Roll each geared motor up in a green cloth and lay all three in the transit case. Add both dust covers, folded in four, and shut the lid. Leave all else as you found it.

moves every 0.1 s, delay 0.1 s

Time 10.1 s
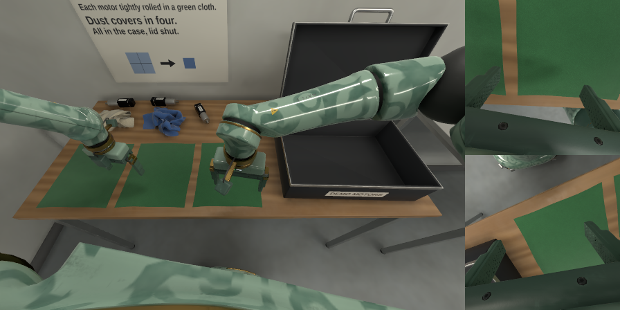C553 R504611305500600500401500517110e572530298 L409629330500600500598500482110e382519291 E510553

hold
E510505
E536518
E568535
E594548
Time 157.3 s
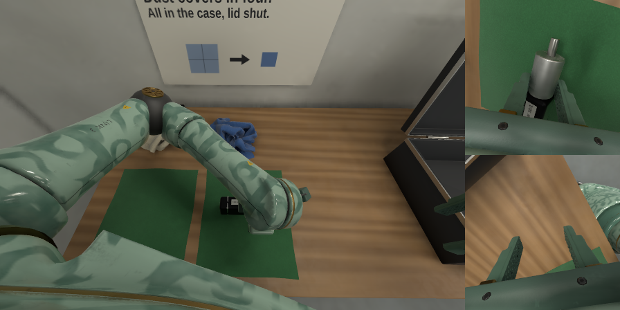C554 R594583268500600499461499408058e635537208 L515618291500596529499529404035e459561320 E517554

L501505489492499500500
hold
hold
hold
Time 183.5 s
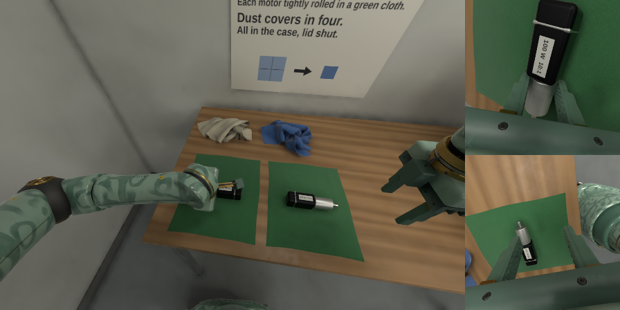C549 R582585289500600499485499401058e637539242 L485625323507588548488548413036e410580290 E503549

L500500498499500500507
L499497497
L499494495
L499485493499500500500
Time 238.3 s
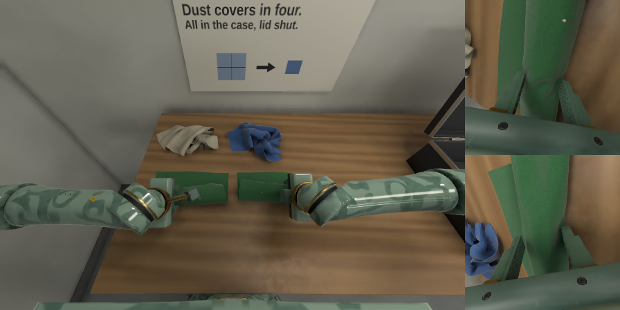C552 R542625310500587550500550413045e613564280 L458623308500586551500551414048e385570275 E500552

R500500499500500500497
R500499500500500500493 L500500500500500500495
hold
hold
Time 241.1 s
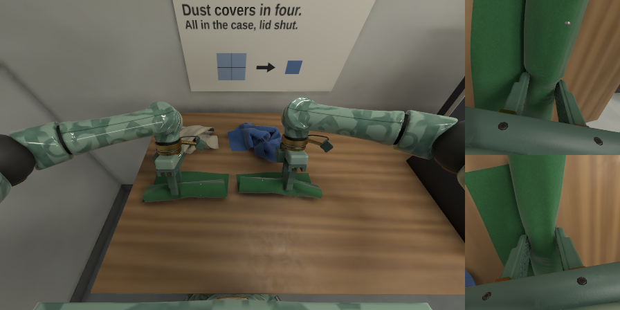C552 R542623316500590456499456410035e598554295 L458622314500590456500456410036e401559293 E500552

R500503503481499500500 L500500504482500500500
R500503502483499500500 L500500504484500500500
R499502501490500500504 L500500502491500500500
R499502499
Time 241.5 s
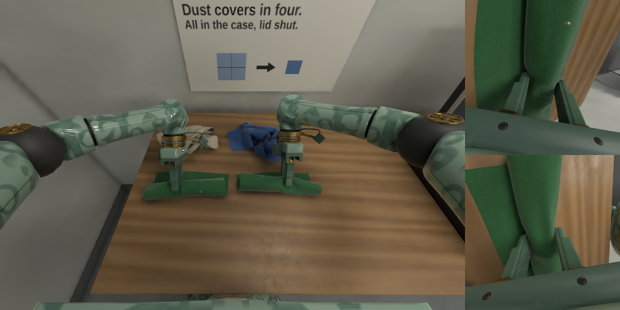C552 R542623318500576435500435424034e586556300 L458623315500576435500435424036e411559298 E500552

L500499499500500500500
hold
R500502498500500500504
hold
hold
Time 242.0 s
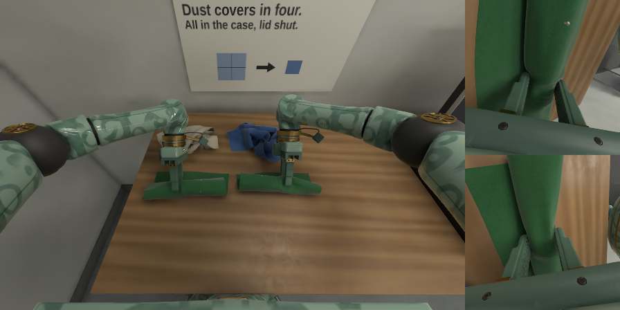C552 R542623318499575434500434425034e584556301 L458623315500575434500434425036e413560299 E500552

hold
R500502499501499500510 L500499501500500500510
R500501500501499500514 L500497503500500500513
R500500501 L500496503
R500498503501500500509 L500497503500500500509
R500497502504500499500 L500497502504500500500
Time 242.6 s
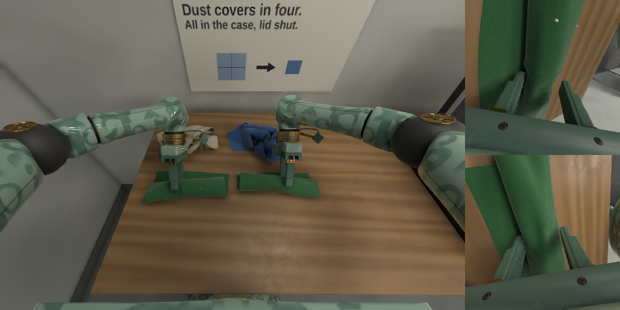C552 R542623318500575434500434425048e584556301 L458622316500575434500434425049e413559299 E500552

R500496501507500499509 L500496501507500500509
R500494500509500500500 L500494500509500500500
R500495500510500500500 L500494501510500500500
R500496500512500500500 L500496501512500500500
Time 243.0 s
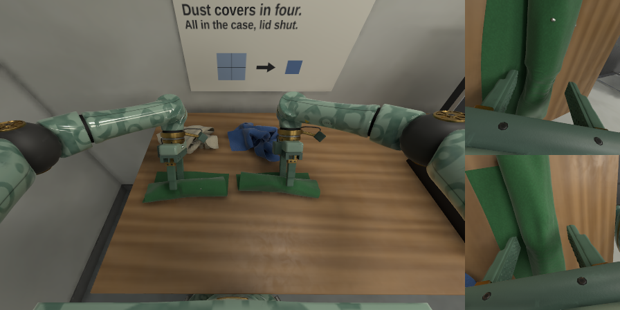C552 R542622319501581441500441419066e588554300 L458620317500581441500441419067e410558299 E500552

R500498500515500500500 L500498499515500500500
R500498499516500501500 L500499498516500500500
R500498499516500501500 L500499499516500500500
R500498499516500500500 L500498499516500500500
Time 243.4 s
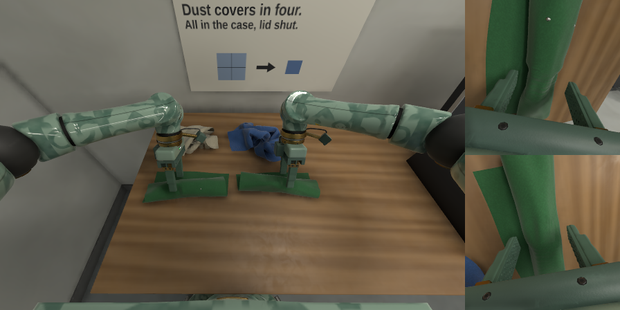C552 R542621319501591459500459409066e596552297 L458619317500591459500459409067e402557295 E500552

R500498499516500500500 L500498499516500500500
R500498499516500500500 L500498499516500500500
R500498499516500500500 L500498499516501500500
R500499498517500500500 L500499498517501500500
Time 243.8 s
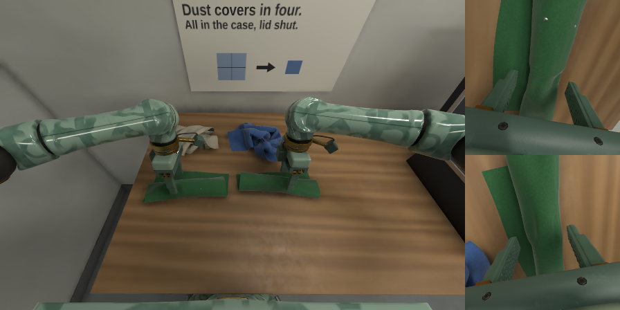C552 R542620319500598482500482402066e603552292 L458618317500598482500482402067e396557291 E500552

R500500497518500500500 L500500497518500500500
R500501496519500500500 L500501496519500500500
R500501496519500500500 L500501496519500500500
R501501497519500500500 L500501496519500500500
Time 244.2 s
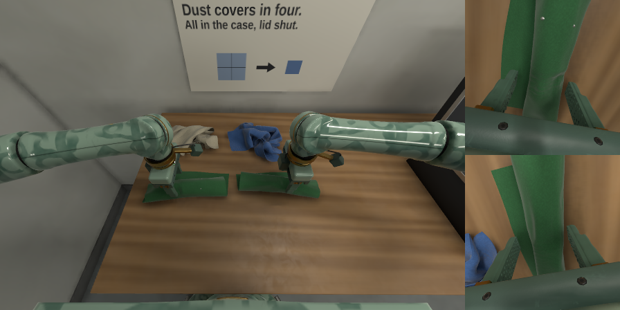C552 R542620318500600509500509400066e609553288 L458618316500600509500509400067e390558286 E500552

R501501497519500500500 L500500497518500500500
R500502497517500500500 L500501498516500500500
R500502499515500500500 L500503499515500500500
R500503500513500500500 L500504500514500500500
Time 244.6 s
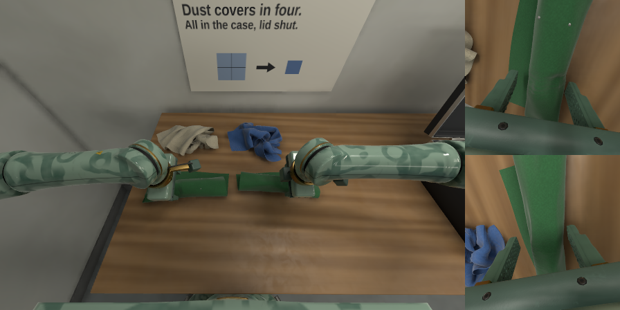C552 R542621317500593536500536407066e612556284 L458619315500594535500535406067e387561282 E500552

R500504500512500500500 L500504499512500500500
R500502499508500499500e500504499 L500502499508501500500
hold
hold
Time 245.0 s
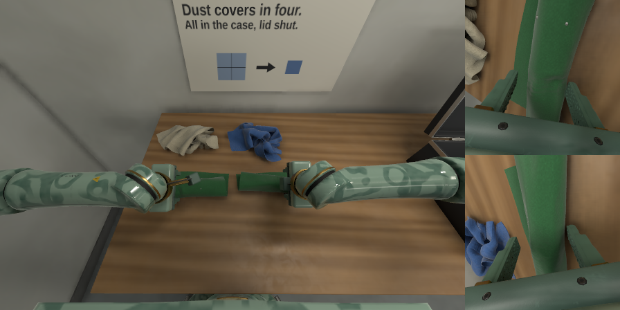C552 R542622317500586551500551414066e613560282 L458620315501586550500550414067e386566279 E500552

hold
hold
hold
R500500498 L500500498500499501500
R500501497500500501503 L500501496
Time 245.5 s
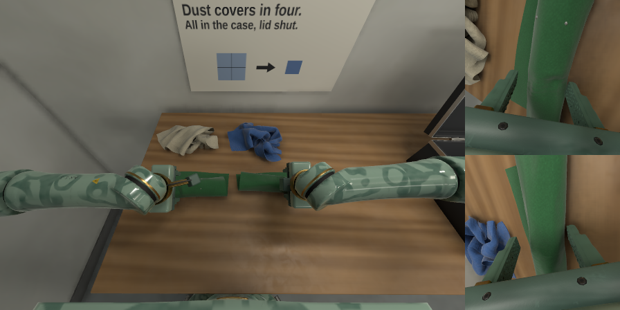C552 R542622317501586551500551414066e613560283 L458620315500586551500551414067e386566278 E500552

R500501496 L500502495
R499501496500499501493 L500502496500500500493
R499504499500499500493 L500504500
R500507503500500500493 L500505503500500500493
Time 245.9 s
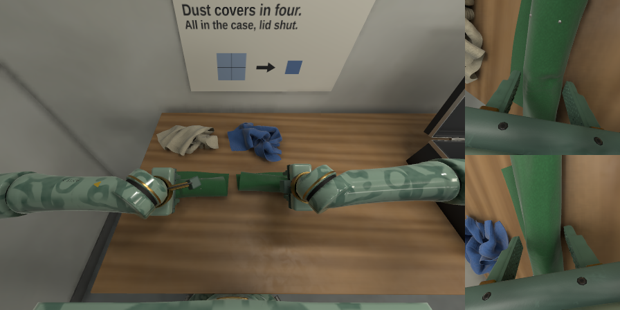C552 R542623315499586551500551414059e613560282 L458621314500586551500551414060e386567279 E500552

R501506504500500500493 L500505504
R500504503500500500493 L500504503500500500493
R500502501500500500493
R500500500500500500497 L500501500500500500497
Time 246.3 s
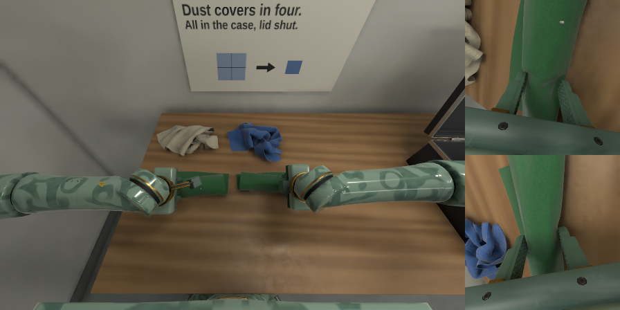C552 R542625317500586551500551414044e613561282 L458623315499586551500551414045e387567279 E500552

hold
R500500500500500500497 L500500499500500500495
hold
hold
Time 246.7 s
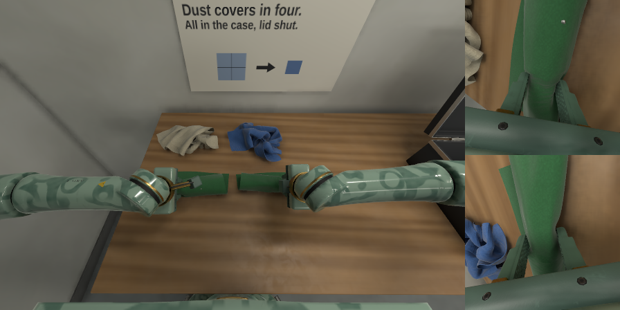C552 R542625317500586551500551414039e613561282 L458623315500586551500551414039e387567278 E500552

R500500499500500500493 L500501499500500500494
hold
hold
L500501500
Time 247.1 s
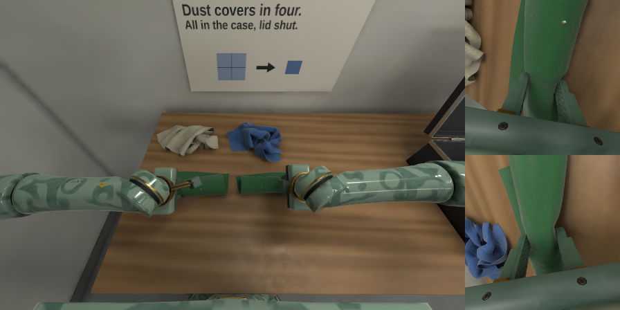C552 R542625317499586551500551414037e613561282 L458623315500586551500551414037e387568278 E500552

R500501499499500500493 L500501500499500500493
R500501500499500500504 L500501500499500500504
hold
hold
R500501500495500499500 L499501500496500500500
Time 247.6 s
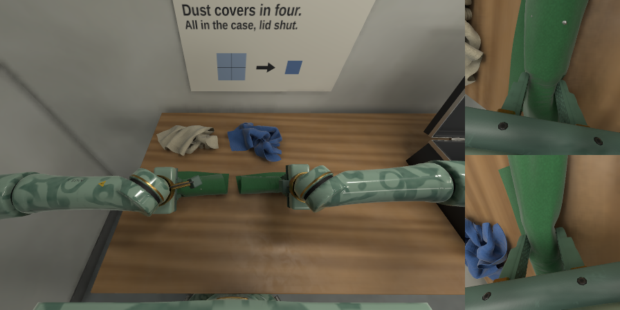C552 R542625317499586551500551414037e613561282 L458623316500586551501551414037e387567279 E500552

R500500502488500499500 L499500502488500500500
R500499503482500500500 L499499504483500500500
R500498504481500500500 L500499504481500500500
R500498504482500500500 L500499504481500500500
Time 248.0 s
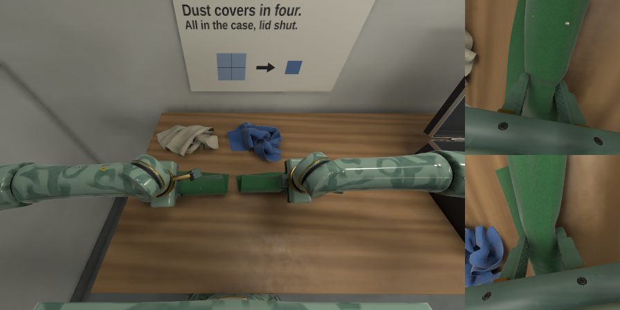C552 R542625318500593537500537407037e612558284 L458623316500593538500538407037e387564281 E500552

R500498504482500500500 L500500505481500500504
R500498504481500500500 L500500505481500500500
R500498505482500500500 L500500505482499500500
R499499505482500500500 L500501505482499500500
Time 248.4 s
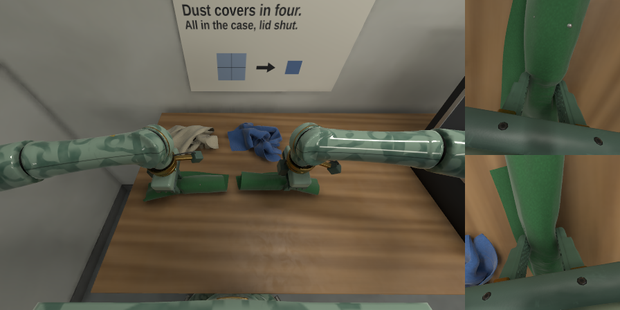C552 R542624319500599510500510401037e608554288 L458622318500599510500510401036e391560286 E500552

R500499505482500500500 L500501504481500500500
R500499504482501500500 L500502504481500500500
R500499504482501500500 L500502504482500500500
R500499504483500500500 L500502504482500500500
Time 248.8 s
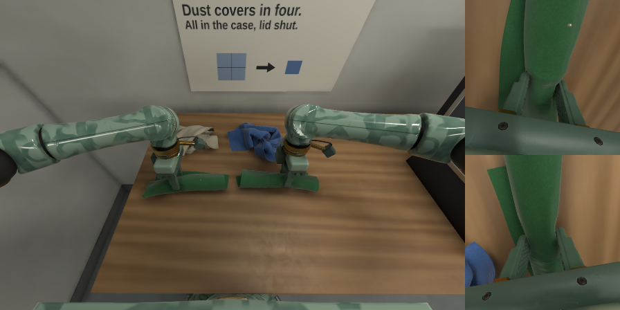C552 R542624321500598482500482402037e602552293 L458622320500598482500482402036e397558291 E500552

R500499505482500500500 L500502504482500500500
R499500505482500500500 L501502504482500500500
R499500504482500499500 L500502504482500500500
R500501504483500499504 L500503503482500500500
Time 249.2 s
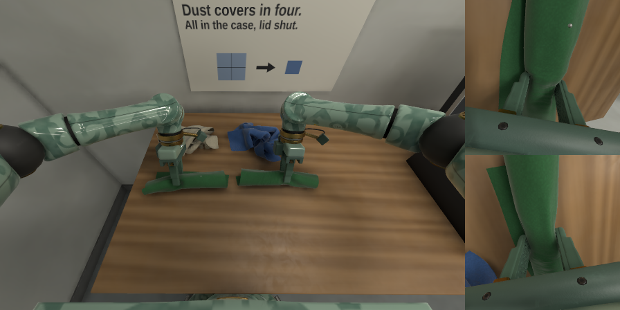C552 R542624323499590455500455410036e592553299 L458622321500590456500456410036e406557297 E500552

R500501504483500500500 L500503503482500501500
R500501503487500500500 L501503502486501501504
R500501501494500499500 L501502501494501500500
L500502499499500500500
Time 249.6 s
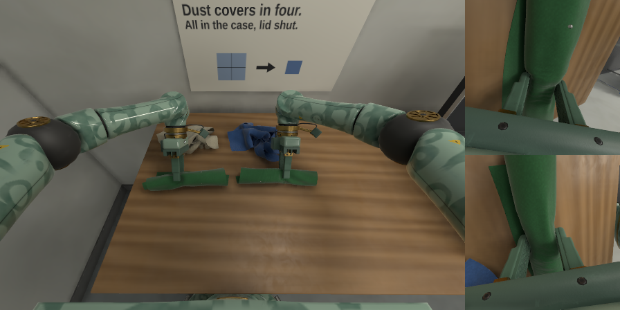C552 R542624325499576435501435424036e578556302 L458622323499576435500435424036e419558302 E500552

hold
hold
hold
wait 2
R500500501500500500510 L501502500501500500510
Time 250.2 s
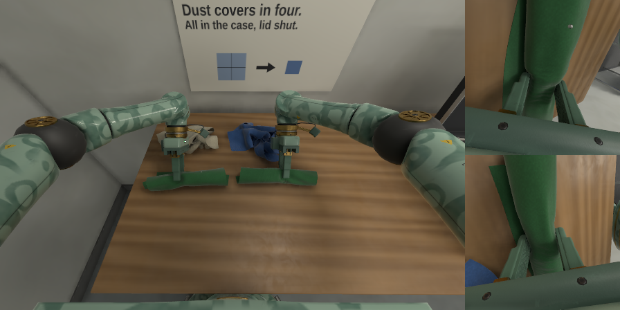C552 R542624325500575434500434425036e577556303 L458622323500575434500434425035e420558302 E500552

R500499502500500500512 L501501501501500500513
R500498503 L501501502
R500497503501501499509 L500498503501500499509
R500496501504501499500 L500497501504500500500
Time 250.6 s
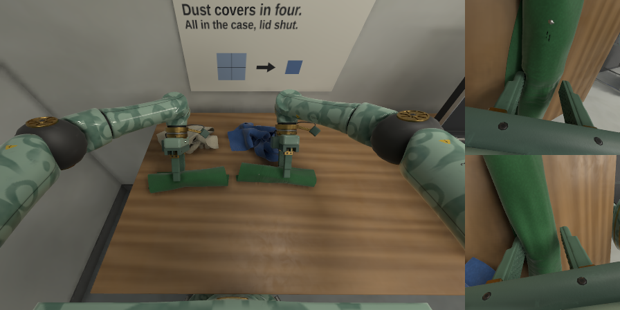C552 R542624326500575434500434425048e576556303 L458622324500575434500434425048e421558302 E500552

R500496500508500500509 L500498500507500500509
R501494499509500500500 L500495499509500500500
R501493499510500500500 L500496498510500500500
R500495499512500500500 L500496499513500500500
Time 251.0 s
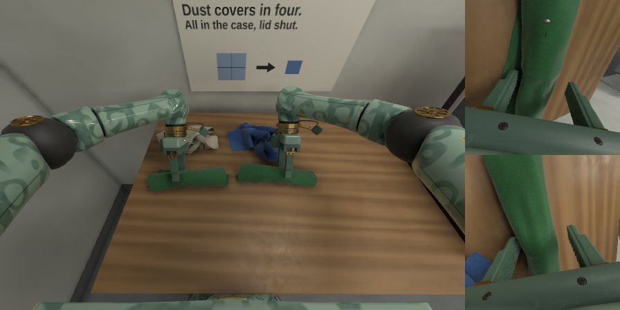C552 R542622326500581441499441419066e582554302 L458621324500581441500441419066e416557301 E500552

R500498498514500500500 L500497499515500500500
R500498499516500500500e524492492 L500498498516500500500
R500498499516500500500 L500499499516500500500
R500498499516500500500 L500499499515500500500
